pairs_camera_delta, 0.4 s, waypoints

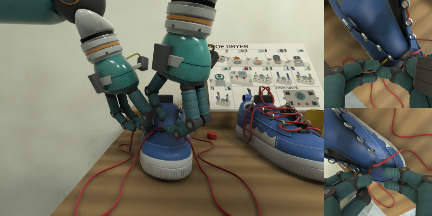R 10 31 254, -15 87 47, 64 45 -62, 18, tips 0 -18 129, 12 17 130, -12 17 131. L -45 43 294, 32 86 39, 70 5 -71, 0, tips 0 6 129, 12 -5 131, -12 -8 129. Base. Head 0 10. Camera 159, 0 -98 -17

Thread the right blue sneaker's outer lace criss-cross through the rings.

R: position x=-3 y=-1 z=+10 rotation rx=+8.3 ry=-4.4 rz=-9.7 grip=-6 thumb thumb_x=+0 thumb_y=+5 thumb_z=+0 index index_x=+0 index_y=-4 index_z=+0 middle middle_x=+0 middle_y=-4 middle_z=+0 | L: position x=+0 y=+0 z=+0 rotation rx=+0.0 ry=+0.1 rz=+0.0 thumb thumb_x=+0 thumb_y=-3 thumb_z=-1 index index_x=+0 index_y=+2 index_z=-1 middle middle_x=+0 middle_y=+0 middle_z=+0 | base forward=+0 left=+0 turn_left=+0.0 | head pan=+0.1 tilt=+0.0
